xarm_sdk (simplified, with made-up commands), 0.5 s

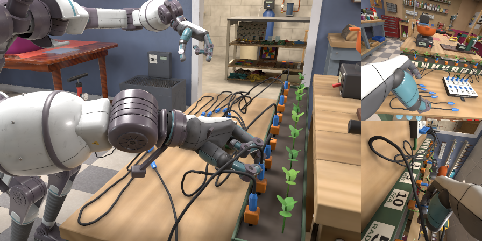R 1036 -330 114, 91 -8 -41, 13 99 8, 0, tips 22 44 134, 27 69 137, 9 56 79. L 690 287 193, 18 -62 -76, -96 -28 0, 50, tips 21 -9 153, 21 -106 154, 8 -54 93. Base. Camera 1085 -856 409, -35 86 -37, 93 37 0
right.set_servo_cartesian([1036.3, -329.6, 113.8, 168.8, 65.2, 162.5])
right.set_gripper_position(0)
right.move_thumb(22.3, 44.0, 133.8)
right.move_index(27.0, 69.0, 137.5)
right.move_middle(8.8, 55.9, 78.9)
left.set_servo_cartesian([690.4, 286.7, 192.9, -179.9, -40.4, -73.7])
left.set_gripper_position(359)
left.move_thumb(21.3, -9.4, 153.4)
left.move_index(21.2, -106.0, 154.4)
left.move_middle(8.2, -54.2, 92.9)
base.move(0.0, 0.0, 0.0)

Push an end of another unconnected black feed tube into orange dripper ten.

right.set_servo_cartesian([1037.2, -329.2, 92.5, 158.2, 60.1, 152.9])
right.move_thumb(29.2, 74.3, 114.0)
right.move_index(34.6, 38.8, 113.9)
right.move_middle(8.8, 55.9, 79.0)
left.set_servo_cartesian([691.8, 286.4, 192.0, -180.0, -40.4, -73.6])
left.set_gripper_position(355)
left.move_thumb(21.9, -9.6, 153.2)
left.move_index(21.3, -106.1, 154.4)
left.move_middle(8.1, -53.7, 92.5)
